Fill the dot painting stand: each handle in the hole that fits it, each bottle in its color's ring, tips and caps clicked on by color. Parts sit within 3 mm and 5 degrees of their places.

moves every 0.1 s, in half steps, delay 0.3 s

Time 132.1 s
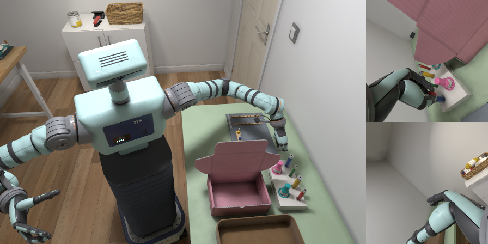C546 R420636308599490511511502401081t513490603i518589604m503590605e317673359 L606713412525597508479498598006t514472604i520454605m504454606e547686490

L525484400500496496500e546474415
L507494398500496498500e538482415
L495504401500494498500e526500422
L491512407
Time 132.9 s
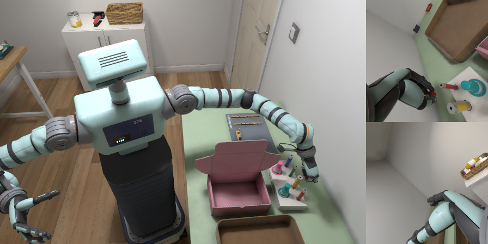C546 R420636308599490511511502401081t513490603i518589604m503590605e317673359 L618709372525596513470495595006t514472604i520454605m504454605e568675455

L498500500500500500500t499490497i499505498m501506497
L498498502
hold
hold
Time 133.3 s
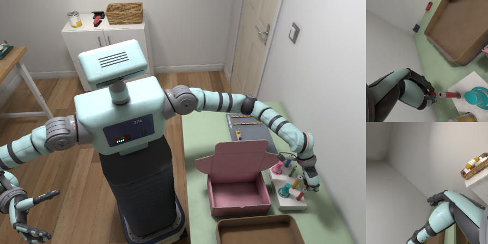C546 R420636308599490511511502401081t513490603i518589604m503590605e317673359 L618714367525596512470496595006t514472604i520454605m505454606e568679448

L498502500498500504500
L498506500495500508500
L498508502498500506500
L498508502
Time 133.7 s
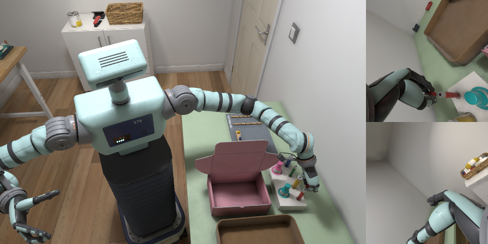C546 R420636308599490511511502401081t513490603i518589604m503590605e317673359 L618714367525596512470496595006t513473604i520454605m506454606e568679448

L498506502
L498504502
hold
Lt500487496m499507497
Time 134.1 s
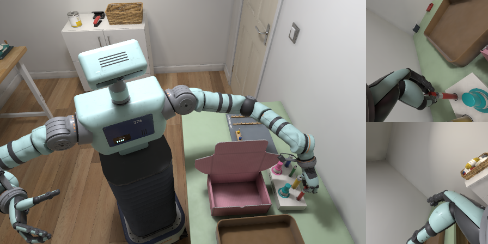C546 R420636308599490511511502401081t513490603i518589604m503590605e317673359 L618716367521597511470496595006t513473604i520454605m506454606e568681448

Lt501486495i498505498m499508496
Lt501484495i498506498m499509496
L500500502t501482493i498508497m498510495
L500506502t502479492i498509496m498512494
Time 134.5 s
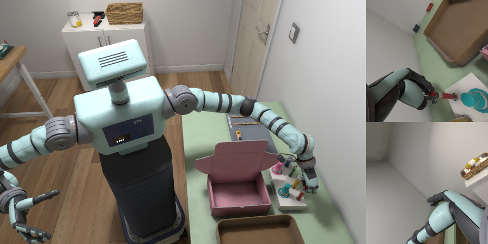C546 R420636308599490511511502401081t513490603i518589604m503590605e317673359 L618717367521597511470496595006t513473604i520454605m506454606e568681448

L500512502502500502500
L500514502t502479492i498509496
L500516502
L502518502
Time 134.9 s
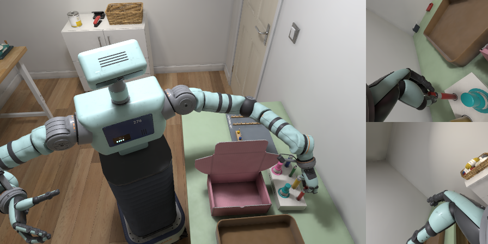C546 R420636308599490511511502401081t513490603i518589604m503590605e317673359 L618718367521597511470495595005t513472604i520455605m504454605e568681448

L502520502
L502516502
hold
L502506502
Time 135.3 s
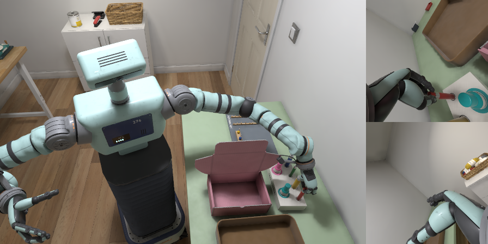C546 R419636308599490511511502401081t513490603i518589604m503590605e317673359 L617719367521597512470495595004t513472604i520455604m504455605e568682447

L502500502
L502494502
L502490504
L500490504
Lt501485495i498506498m501509496
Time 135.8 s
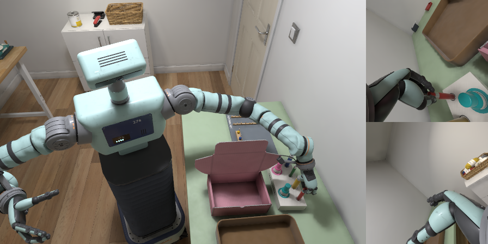C546 R419636308599490511511502401081t513490603i518589604m503590605e317673359 L617719367521597512470495595004t513472604i520455604m504454605e568682447

hold
hold
Lt500485495
hold
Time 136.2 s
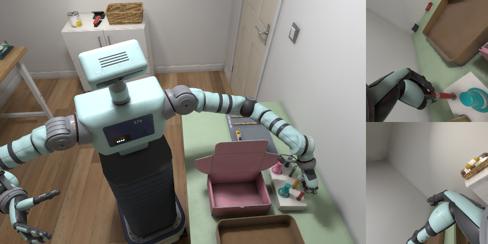C546 R420636308599490511511502401081t513490603i518589604m503590605e317673359 L618718367520597512470495595005t514472604i521454605m505454606e568681448

L498496502
hold
hold
L498498502t500492498i499503499m499505498
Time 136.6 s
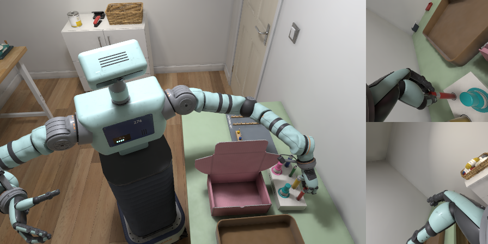C546 R420636308599490511511502401081t513490603i518589604m503590605e317673359 L618718367520597512470495595006t514472604i520454605m506454606e568681448

L498500502t500499500i500501500m500501500
Lt500501500i500499500m500499500
L498492502t500501500i500498500m500498500
L498468502t500502499i500497499m500498499
L498442500t500502500i500497500m500497500
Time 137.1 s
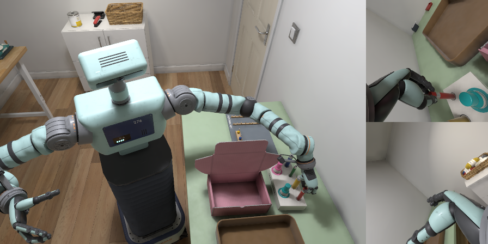C546 R420636308599490511511502401081t513490603i518589604m503590605e317673359 L618718367520597512470495595008t514474605i521454605m506453607e568681448

L498418500t500508500i500490500m500488499
L498402502t499512500i500485500m500485499
L496396506t499514500i499484500m499484499
L493398516t499508500
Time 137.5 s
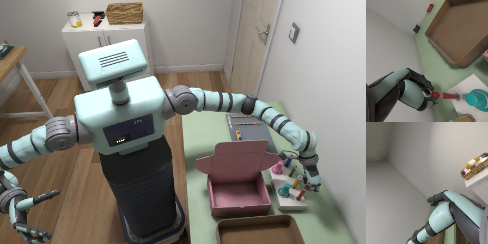C546 R420636308599490511511502401081t513490603i518589604m503590605e317673359 L618710367521597512470495595013t514476605i521451605m506450606e568678448

L481422545498500500500e497454540
L467454574e487466575
L458488587e478502587
L453514593500500500500e472538584
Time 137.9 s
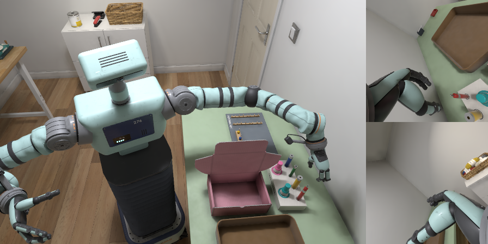C546 R420636308599490511511502401081t513490603i518589604m503590605e317673359 L616688369521597511470495595042t513489605i520434605m505433605e570666448

L455526595e464562582
L457528597
L459528597502500500500
L457528597
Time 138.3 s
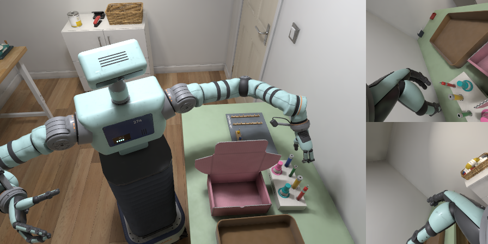C546 R420636308599490511511502401081t513490603i518589604m503590605e317673359 L607688388522597510470497595043t513489605i520433605m505432605e565667466

L457528597500498500500
L459530599
L465530600e424548557
L471530600502500500500e420546548
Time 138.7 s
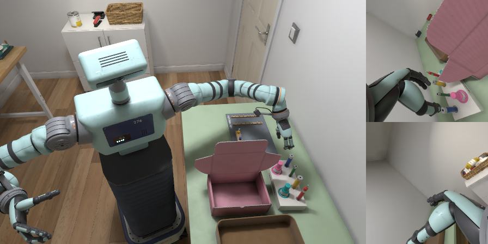C546 R420636308599490511511502401081t513490603i518589604m503590605e317673359 L597695411523597509470498595043t513489605i520433605m505432605e550684486

L473530602e417540544
L474530604e413536540
L473528602500498500500
L469528602
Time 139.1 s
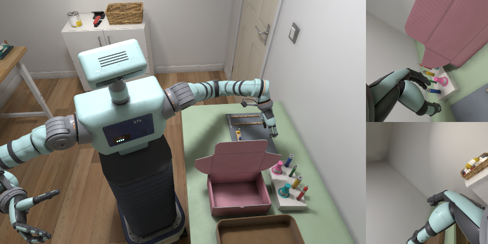C546 R420636308599490511511502401081t513490603i518589604m503590605e317673359 L589702433524597509470499596043t513489605i520433605m505432605e532695498

L463530598e412524520
L459536591
L458548577500500500500
L460560559
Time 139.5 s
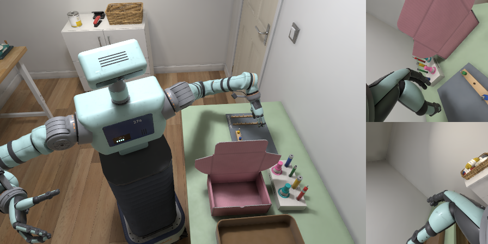C546 R420636308599490511511502401081t513490603i518589604m503590605e317673359 L583708454524597508470500595043t513489605i520433605m505432605e513701503

L460568531e430548469
L461568507e441552458
L474564498
L490554497
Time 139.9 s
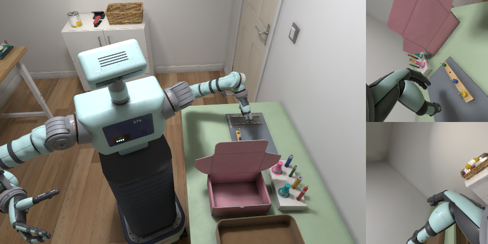C546 R419636308599490511511502401081t513490603i518589604m503590605e317673359 L574719467525597507470500595043t513489605i520433605m505432605e499707502

L498530500500500500500
hold
hold
L500498500
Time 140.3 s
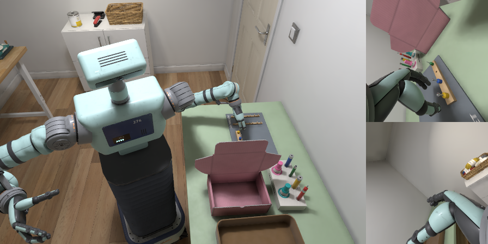C546 R419636308599490511511502401081t513490603i518589604m503590605e317673359 L570732466525597508470500595043t513489605i520433605m505432605e489717493

L500502500t500496500i500503500m500503500
L502514500t500493500i500505500m500505500
L502526500m500505500
L502532498t500495500i500505500m500505500e494522473
L502534498t500495500i500505500m500505500
